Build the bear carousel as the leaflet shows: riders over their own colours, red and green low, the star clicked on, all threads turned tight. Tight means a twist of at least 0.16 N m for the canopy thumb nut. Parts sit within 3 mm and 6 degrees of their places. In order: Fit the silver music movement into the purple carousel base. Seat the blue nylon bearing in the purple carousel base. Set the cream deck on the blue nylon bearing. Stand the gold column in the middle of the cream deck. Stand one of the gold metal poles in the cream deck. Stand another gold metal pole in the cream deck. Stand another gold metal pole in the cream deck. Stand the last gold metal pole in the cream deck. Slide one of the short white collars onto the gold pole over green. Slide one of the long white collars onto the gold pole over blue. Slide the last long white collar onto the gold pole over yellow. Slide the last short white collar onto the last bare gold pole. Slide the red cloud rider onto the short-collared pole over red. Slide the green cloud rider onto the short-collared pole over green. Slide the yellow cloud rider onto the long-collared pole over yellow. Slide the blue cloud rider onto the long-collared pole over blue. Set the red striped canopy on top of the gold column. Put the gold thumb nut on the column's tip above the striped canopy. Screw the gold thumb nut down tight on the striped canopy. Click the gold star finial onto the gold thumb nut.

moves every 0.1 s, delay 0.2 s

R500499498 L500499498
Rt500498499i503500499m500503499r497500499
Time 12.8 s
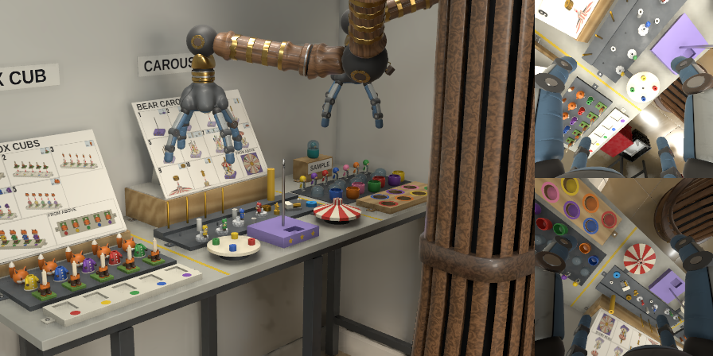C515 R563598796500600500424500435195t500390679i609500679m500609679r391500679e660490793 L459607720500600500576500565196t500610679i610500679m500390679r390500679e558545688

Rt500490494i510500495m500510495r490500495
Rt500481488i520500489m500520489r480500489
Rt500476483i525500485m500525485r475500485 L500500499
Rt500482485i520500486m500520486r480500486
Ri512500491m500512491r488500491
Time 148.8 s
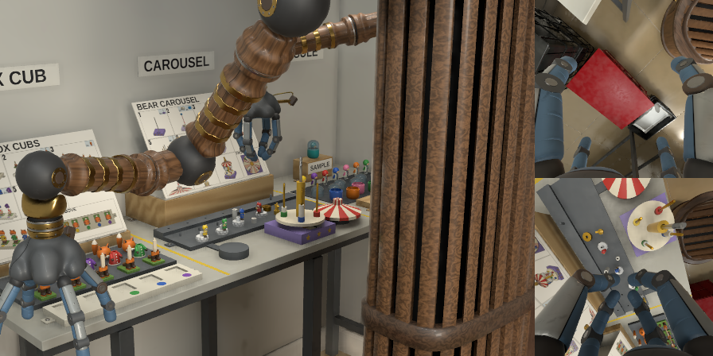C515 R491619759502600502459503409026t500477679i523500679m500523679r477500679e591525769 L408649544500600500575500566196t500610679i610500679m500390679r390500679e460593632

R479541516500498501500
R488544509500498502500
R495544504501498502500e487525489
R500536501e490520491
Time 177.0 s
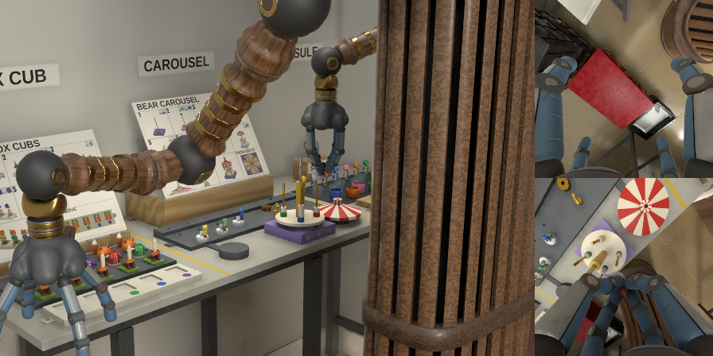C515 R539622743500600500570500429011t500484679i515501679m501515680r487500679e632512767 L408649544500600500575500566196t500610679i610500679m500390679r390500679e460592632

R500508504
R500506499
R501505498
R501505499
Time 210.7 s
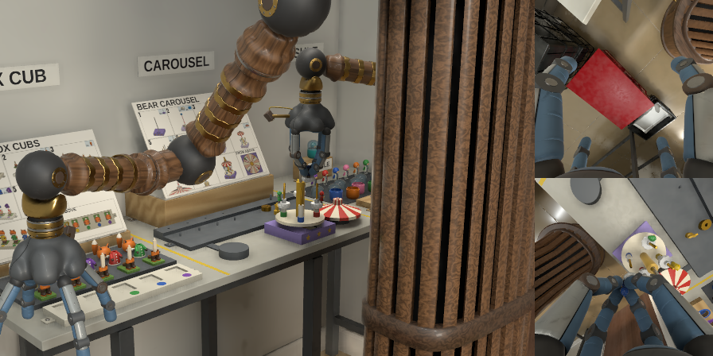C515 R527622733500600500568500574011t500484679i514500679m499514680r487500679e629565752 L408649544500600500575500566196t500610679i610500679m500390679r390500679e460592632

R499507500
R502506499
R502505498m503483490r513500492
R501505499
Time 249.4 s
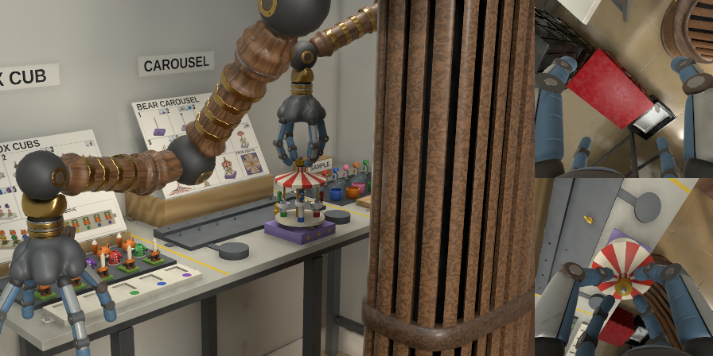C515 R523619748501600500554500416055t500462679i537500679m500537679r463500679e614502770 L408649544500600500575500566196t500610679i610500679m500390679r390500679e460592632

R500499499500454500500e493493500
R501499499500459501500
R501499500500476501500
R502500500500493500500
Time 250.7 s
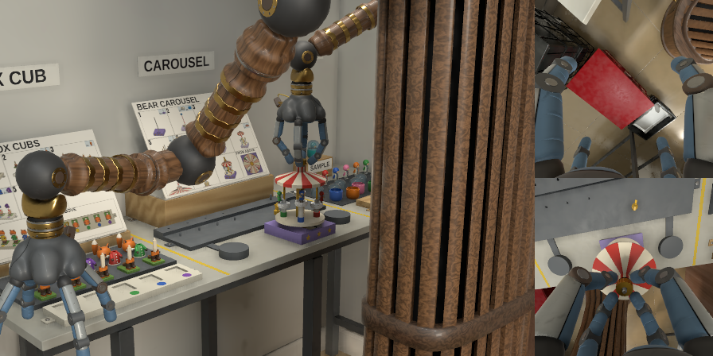C515 R523619748500600500599500483033t500474679i527500679m500526680r473500679e612498770 L408649544500600500575500566196t500610679i610500679m500390679r390500679e460592632

Rt500510493i485500491m500484490r515500491
R501499499500505500500t500512493i483500491m500483490r516500491e497499500
R501498499500522500500i484500492e498501500
R501498499500539500500
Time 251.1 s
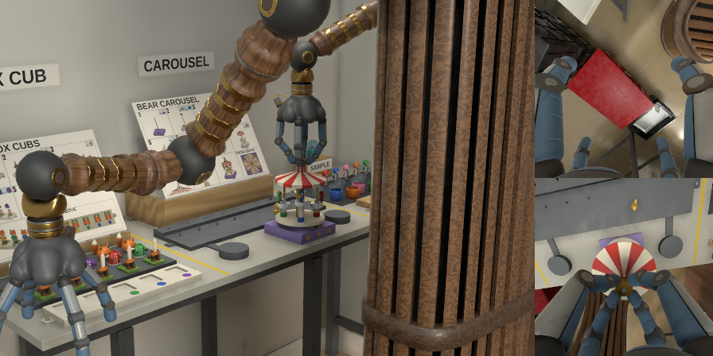C515 R523619748500600500599500483022t500479678i522500678m500521678r479500678e612498770 L408649544500600500575500566196t500610679i610500679m500390679r390500679e460592632

R501498499500546500500m499484492
R501498499500546500500i485501492r514499493e503507501
R501498499500546500500 Le501499501
R501498499501547500500
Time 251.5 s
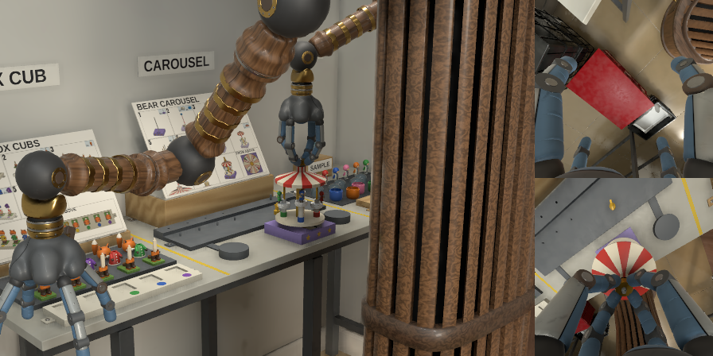C515 R523619748500600500578500438022t500479678i521499678m501520678r480501678e614501770 L408649544500600500575500566196t500610679i610500679m500390679r390500679e460593632

R501498499501547500500e502510500
R501498499500547500500
R501498499500547500500e502510500
R501498499500546500500
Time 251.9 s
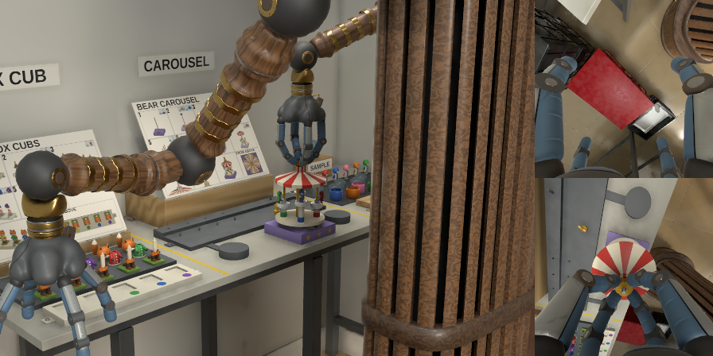C515 R523619748500600500518500402021t500479678i521499678m501520678r480500678e615504770 L408649544500600500575500566196t500610679i610500679m500390679r390500679e460593632

R501498499500546500500e503509500
R501498499500547500500
R501498498500547500500m499484491r514498492
R501498498500546500500e501512499
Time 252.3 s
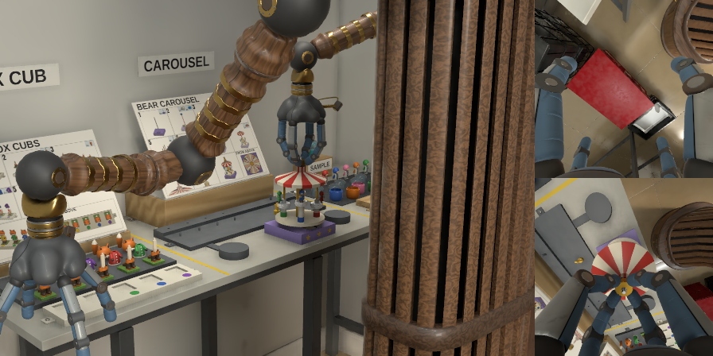C515 R523619748500600500449500414022t500479678i521499678m501520678r480500678e617509770 L408649544500600500575500566196t500610679i610500679m500390679r390500679e460593632

R501498499500546500500
R501498498500547500500e501512499
R501498498500547500500
R500498498500546500500e501512499
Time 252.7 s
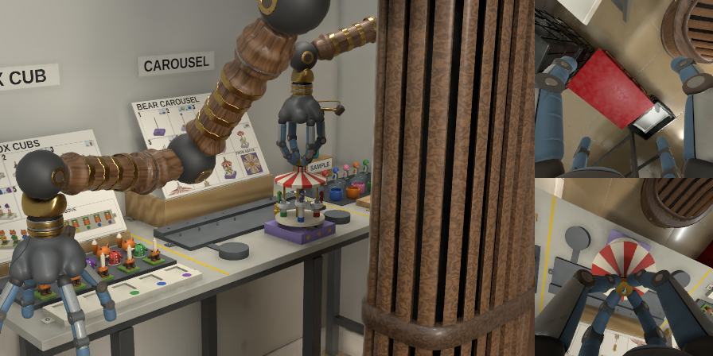C515 R523619749500600500405500469021t500479678i521499678m501520678r480500678e620514770 L407649544500600500575500566196t500610679i610500679m500390679r390500679e460592632

R501498498500546500500
R501498498500547500500
R500498498500547500500e501515498
R500498498500546500500
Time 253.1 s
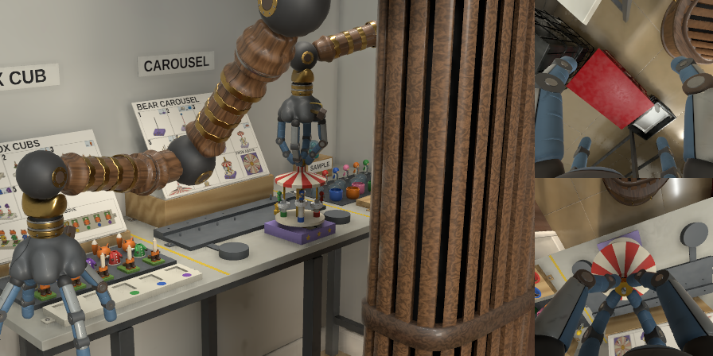C515 R523619748500600500408500540021t500479678i521499678m500520678r480500678e622520769 L408649544500600500575500566196t500610679i610500679m500390679r390500679e460592632

R500498498500547500500e500516497
R500498498500548500500
R500498498500548500500e501516497
R500498498500548500500
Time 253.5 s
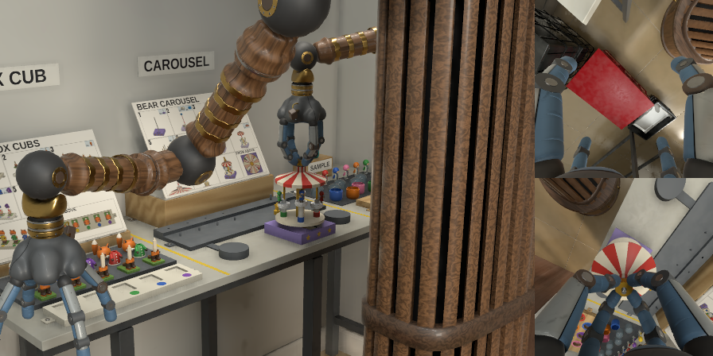C515 R523619748500600500458500591022t500479678i521499678m500520678r480500678e624527768 L408649544500600500575500566196t500610679i610500679m500390679r390500679e460592632

R500498499500549500500e501520495
R500498499500549500500
R500498498501549500500e501519495
R500498498501537500500
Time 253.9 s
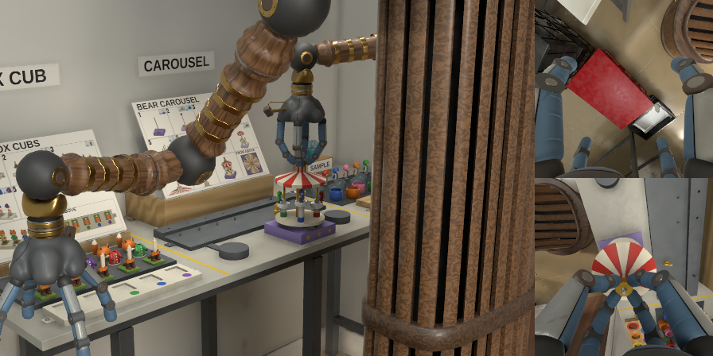C515 R523619748500600499531500595021t500479678i521499678m500520678r480500678e625535765 L408649544500600500575500566196t500610679i610500679m500390679r390500679e460593632

R500498499500517500500
hold
hold
Rt500509496i489501495m499488494r511499495
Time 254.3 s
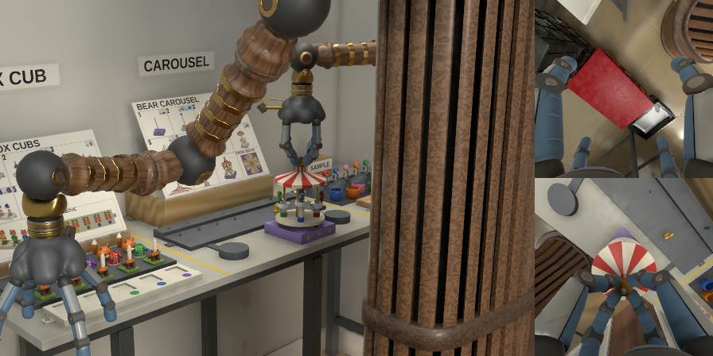C515 R523619748500600500575500567021t500479678i521499678m500520678r480500678e626542764 L408649544500600500575500566196t500610679i610500679m500390679r390500679e460593632

Rt500503499i496500498m500496498r504499498
Rt500499500i501500500m500501500r499500500
Rt500499500i501500500m500501500r499500500
Rt500498499i502500499m500501499r498500499
Rt500498499i502500499m500502499r498500499
Rt500497499i503500499m500502499r497500499
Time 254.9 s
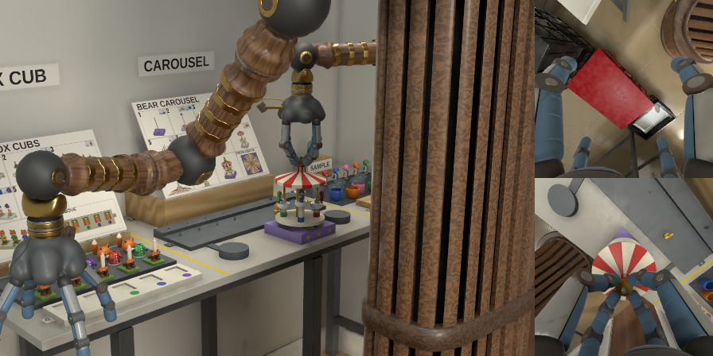C515 R523619748500600500575500567025t500478679i523499678m500523679r478500679e626542764 L408649544500600500575500566196t500610679i610500679m500390679r390500679e460593632

Rt500498500i502500500m500502500r498500500
R501499499500497500500m500503501
R501499499500479500500t500499501i501500501r498500501e497491503
R501500499500460500500t500498501i502500501e496482506
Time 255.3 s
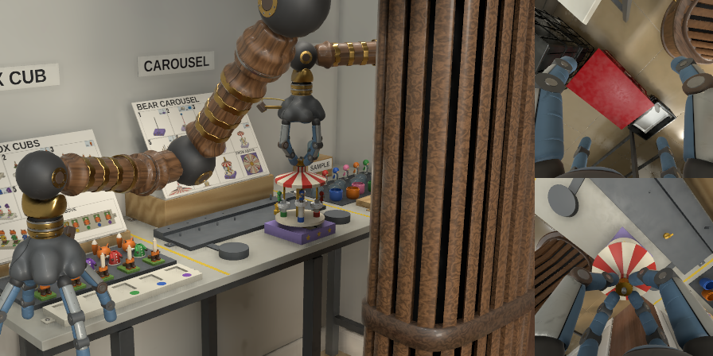C515 R523619748500600500574500567030t500475678i525499677m500524678r475500678e626542764 L408649544500600500575500566196t500610679i610500679m500390679r390500679e460593632

R501499499500453500500r498500501
R500499499500452500500m500501500e495481506
R500499499500451501500
R501499500500451500500e495481505
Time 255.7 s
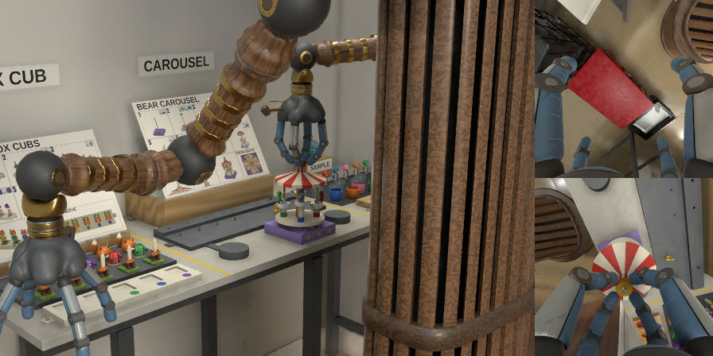C515 R523619748501600500524500597034t500473679i527499678m500526679r474500678e625536765 L408649544500600500575500566196t500610679i610500679m500390679r390500679e460593632

R501499499500452500500
R500499500500453500500e493483504
R501499499499454500500
R501499499499454500500e494485503
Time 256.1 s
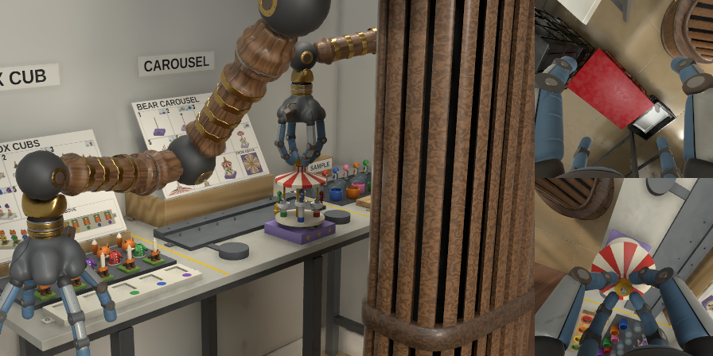C515 R523619748500600500452500588035t500473679i527499678m500527679r473500679e623527768 L408649544500600500575500566196t500610679i610500679m500390679r390500679e460592632

R501499499500453500500
R501499499500453500500e494484503
R501499500500454500500
R501499499500454500500
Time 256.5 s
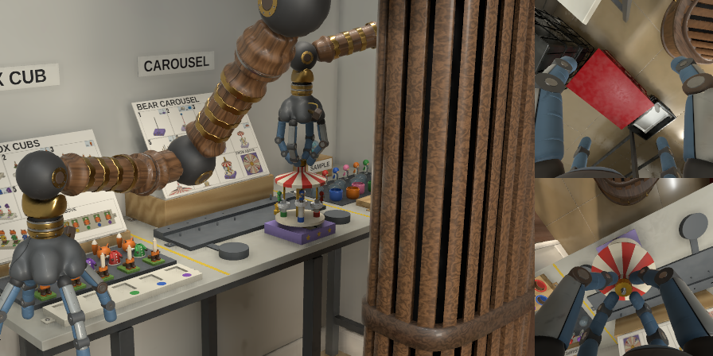C515 R523619748500600500406500534035t500473679i527499678m500527679r473500679e621520769 L408649544500600500575500566196t500610679i610500679m500390679r390500679e460593632

R500499499500454500500e493486502
R500499499500454500500
R500499499500453500500
R501500499500453500500e494490501
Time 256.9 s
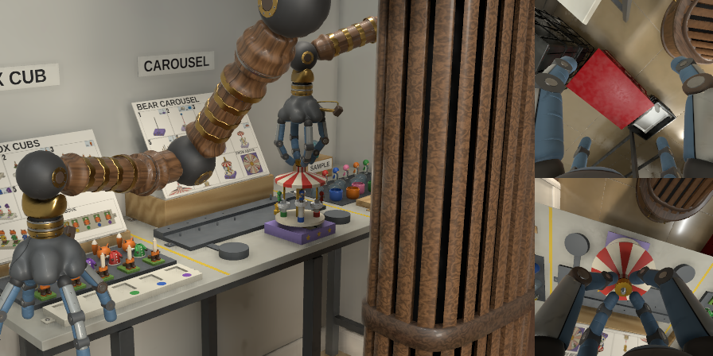C515 R523619748500600500407500464035t500473679i527499678m500527679r473500679e619514770 L408649544500600500575500566196t500610679i610500679m500390679r390500679e460593632

R501499500500454500500
R501498500500454500500e494487501
R501499498500454500500
R501499499500453500500
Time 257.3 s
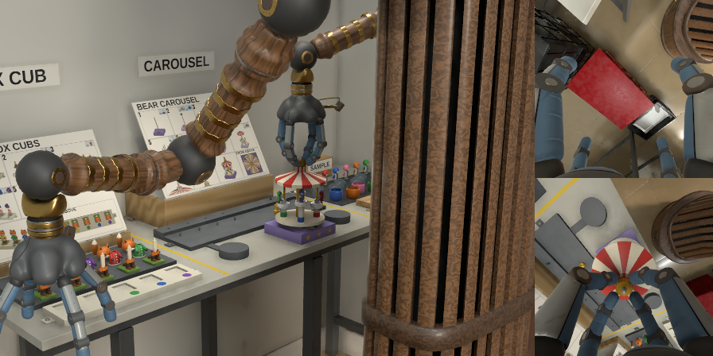C515 R523619748500600500454500411035t500473679i527499678m500527679r473500679e617509770 L408649544500600500575500566196t500610679i610500679m500390679r390500679e460592632

R501500499500453500500e493493500
R501499500500454500500
R501499499500454500500e493492500
R500499499500454500500
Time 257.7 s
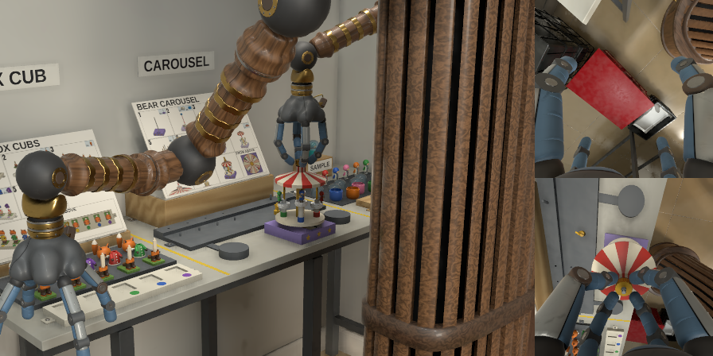C515 R523619748500600500524500403035t500473679i527499678m500527679r473500679e615504770 L408649544500600500575500566196t500610679i610500679m500390679r390500679e460593632

R501499499500453500500e493493500
R501499499500453500500e494491500
R501499499500454501500
R501499499500454500500e496494500
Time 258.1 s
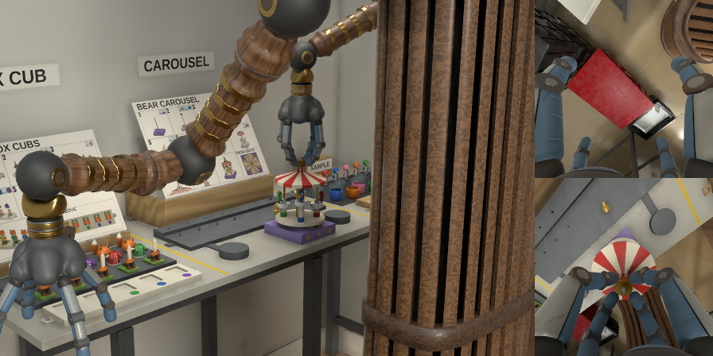C515 R523619748501600500582500443035t500473679i527499678m500527679r473500679e613500770 L408649544500600500575500566196t500610679i610500679m500390679r390500679e460593632

R501499500500464500500
R500499500500483500500
hold
hold
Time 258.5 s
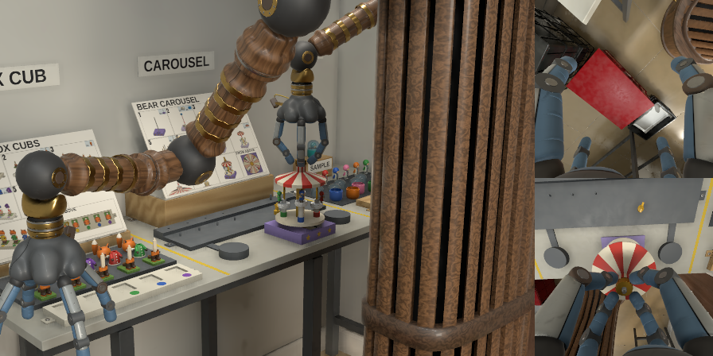C515 R523619748500600500600500496035t500473679i527499678m500527679r473500679e611497770 L408649544500600500575500566196t500610679i610500679m500390679r390500679e460592632

Rt500505500i496501500m500495500r504500500
Ri491501500
Ri494501500r505500500
Rt500505500i496500500m500495500r505500500
Rt500505500i501500500m500495500r505500500
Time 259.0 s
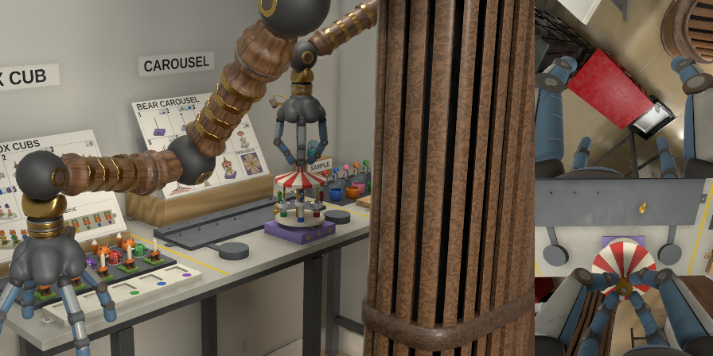C515 R523619748500600500600500499031t500475679i526500678m500525679r475500679e611497770 L408649544500600500575500566196t500610679i610500679m500390679r390500679e460592632

Rt500501499i497500498m500497498r503500498
Rt500505497i489500495m500491495r508500495
Rt500508494i484500492m500486491r513500492
R501499499500511500500t500508496i486500494m500488494r511500494e498501500
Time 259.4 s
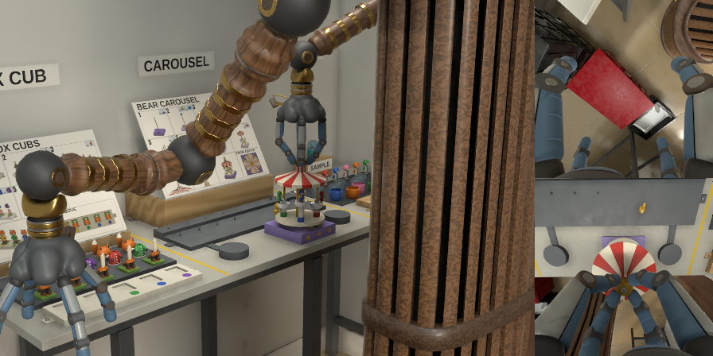C515 R523619748500600500600500499024t500479680i523500679m500522680r478500680e611497770 L408649544500600500575500566196t500610679i610500679m500390679r390500679e460592632

R501499499500531500500t500507496i488500494
R501499499500544500500t500508495i486501493m499487493r513500493e503507501
R501499499500547500500t500509495i484501492m499485492r514499493
R501499499500547500500t500511494i483501490m499484491r516499491e503508501
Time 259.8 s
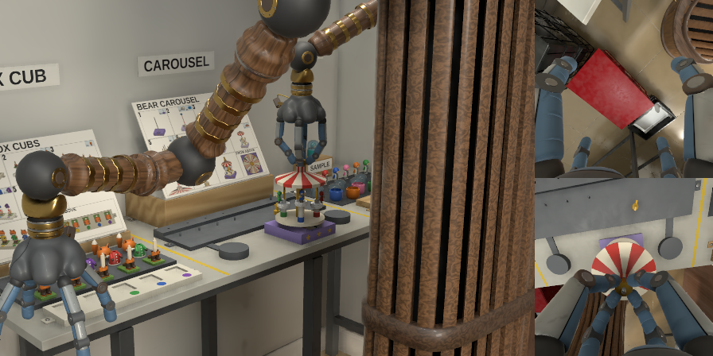C515 R523619748501600500597500477022t500479678i521500679m501521678r479500678e612498770 L408649544500600500575500566196t500610679i610500679m500390679r390500679e460593632

R500499499500548500500
R500499499500548500500
R501498498501547500500i483501491e502510500
R501499498501547500500
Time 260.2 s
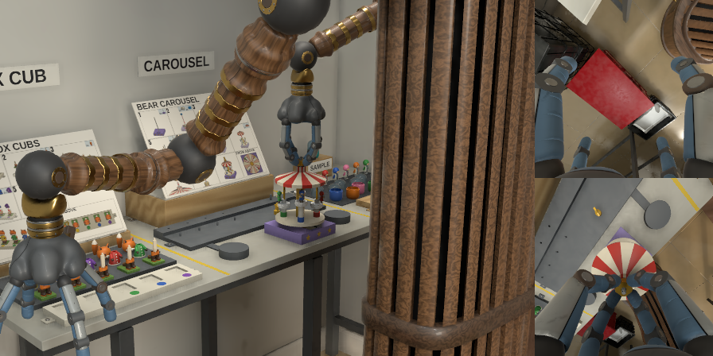C515 R523619748501600500557499418022t500480678i520500678m501521678r479500678e614501770 L408649544500600500575500566196t500610679i610500679m500390679r390500679e460592632

R500499499500548500500e502510500
R500499499500548500500
R501499499500547500500e503511500
R501499499500547500500
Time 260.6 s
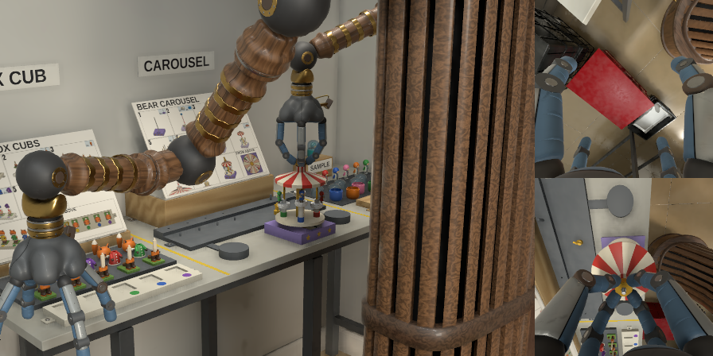C515 R523619748501600500487500401021t500479678i520500678m501521678r479500678e616506770 L408649544500600500575500566196t500610679i610500679m500390679r390500679e460592632

R500499499500548500500e504511500
R500499499501548500500 Le500499501
R501498499501547500500
R501499499500547500500
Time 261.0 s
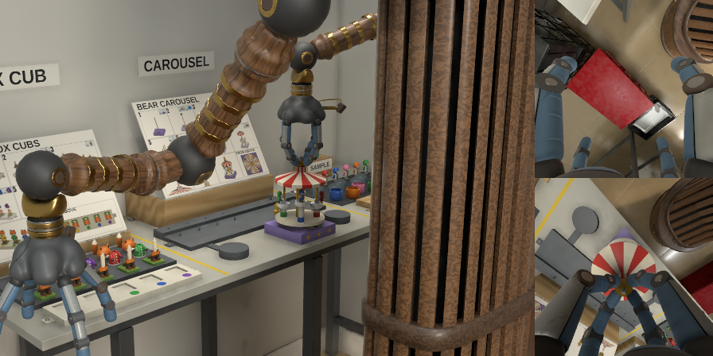C515 R523619748500600500424500435021t500479678i520500678m501520678r479500678e618511770 L408649544500600500575500566196t500610679i610500679m500390679r390500679e460593632

R501499499500548500500
R500499499500548500500e504513499
R500499499500547500500
R501499499501547500500
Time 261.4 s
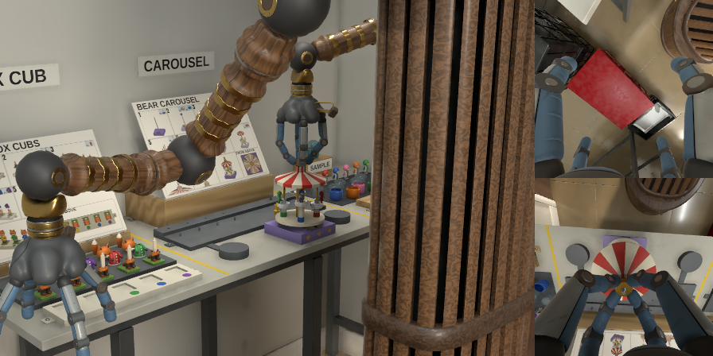C515 R523619748501600500400501503022t500479678i520500678m501521678r479500678e620517769 L408649544500600500575500566196t500610679i610500679m500390679r390500679e460592632

R501499499501548500500e504515498
R501499499500548500500
R500499499500547500500
R500499499501547500500e502517497
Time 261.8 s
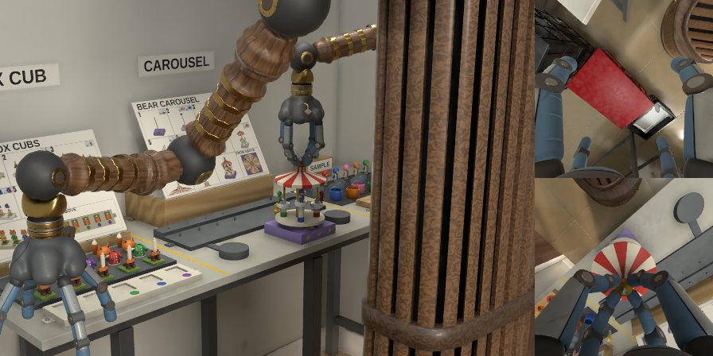C515 R523619748500600500428500569022t500479678i520500678m501521678r479500678e622523768 L408649544500600500575500566196t500610679i610500679m500390679r390500679e460593632

R501499499501548500500e501514497
R501499499500548500500
R501499499500547500500i483502491r515498492e502517496
R501499499501547500500
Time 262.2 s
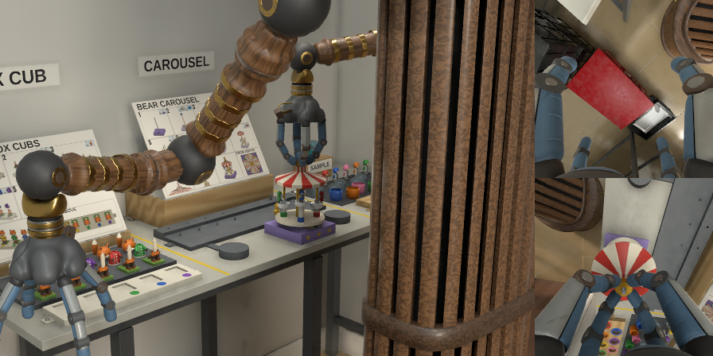C515 R523619748500600500493500600022t500479678i520500678m501521678r479500678e624530767 L408649544500600500575500566196t500610679i610500679m500390679r390500679e460592632

R500499498501548500500
R500499498500547500500e501520494
R501499499500533500500
R501499499500513500500
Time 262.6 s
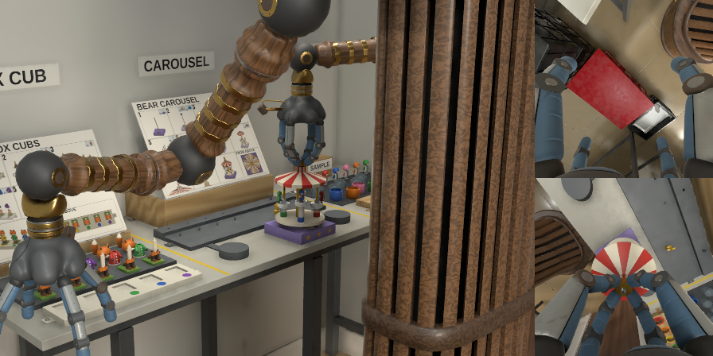C515 R523619748500600500562500579022t500480678i520500678m500521678r479500678e626540764 L408649544500600500575500566196t500610679i610500679m500390679r390500679e460593632

hold
Rt500508496i486502493m499488494r512499494
Rt500506497i489501495m499491496r509499496
Rt500503499i495501498m500496498r504499498
